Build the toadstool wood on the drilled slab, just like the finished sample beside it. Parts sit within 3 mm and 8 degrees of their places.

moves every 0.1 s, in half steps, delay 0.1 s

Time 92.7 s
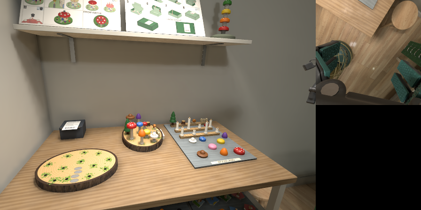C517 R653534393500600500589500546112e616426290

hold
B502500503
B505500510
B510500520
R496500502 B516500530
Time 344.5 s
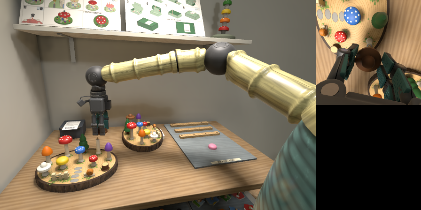C517 R437580419501600500496500600052e554500403

R490526500
hold
R502502500
hold
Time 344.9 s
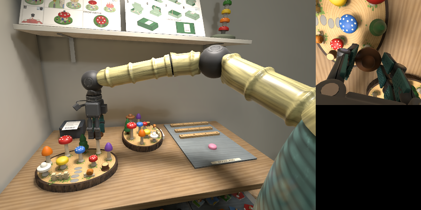C517 R436583419500600500496500600052e553502403

hold
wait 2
R502500500
R504500500
hold
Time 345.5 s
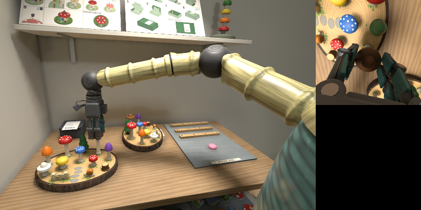C517 R436583419500600500496500600052e553502403

hold
hold
R498504498
R498510498
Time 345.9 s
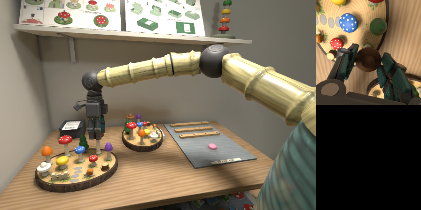C517 R436584419500600500496500600052e553502403

R500514498
R500514498
R500514500
R500514500e502514506
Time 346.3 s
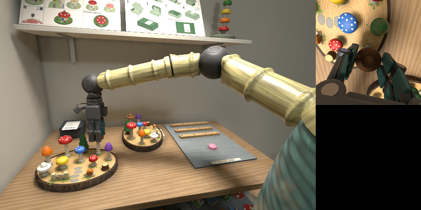C517 R436587418500600500496500600052e552503403

Re504512506
hold
hold
R500506500500500500522
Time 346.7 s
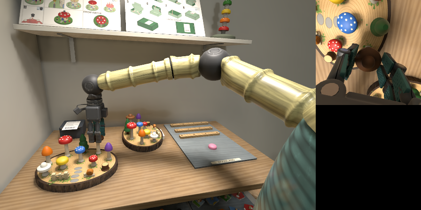C517 R436587418500600500496500600052e553504404

hold
R500504500
hold
R500496498
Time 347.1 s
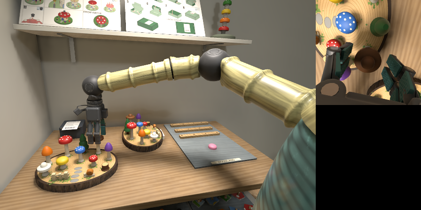C517 R436588418500600500496500600074e553505404

R500480500
R504464500
R524452503
R548450505
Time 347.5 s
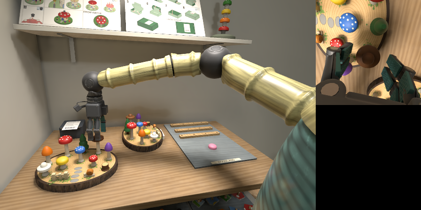C517 R438582419500600500496500600074e555500404

R572454510e574466518
R588462510e587472522
R594472510e594472518
R596476510e594474514
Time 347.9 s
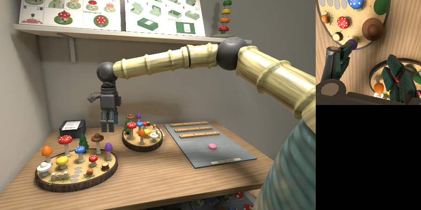C517 R456573421499600501496499600074e574493408

R596478510e594478512
R598480513e594482510
R598482513e594486508
R594482510e592486504
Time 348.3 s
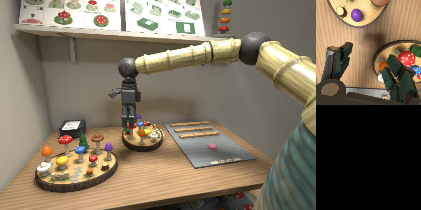C517 R477569424499600501496499600074e595489410

R586482510e582488500
R574486508e570494498
R556490507
R538494505
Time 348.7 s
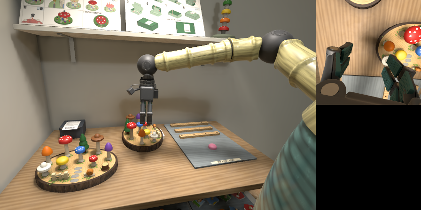C517 R494566426499600500496500600074e611487410

R518496500
hold
R498500500
hold
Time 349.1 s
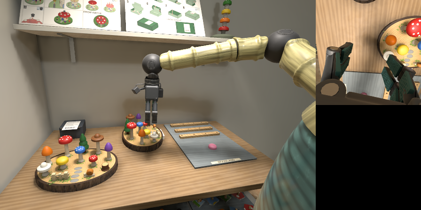C517 R496565426500600500496500600074e613486409

hold
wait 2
R498500498
hold
hold
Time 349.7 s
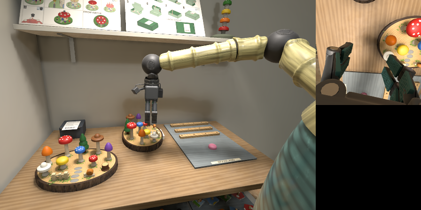C517 R496565426500600500496500600074e613486409

hold
hold
hold
hold
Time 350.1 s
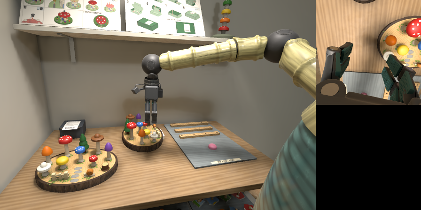C517 R496565426500600500496500600074e613486409

hold
hold
hold
hold
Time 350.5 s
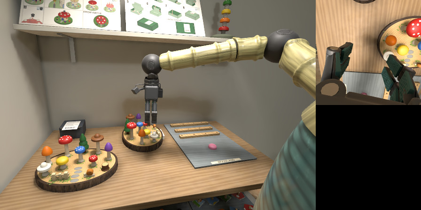C517 R496565426500600500496500600074e613486409

done
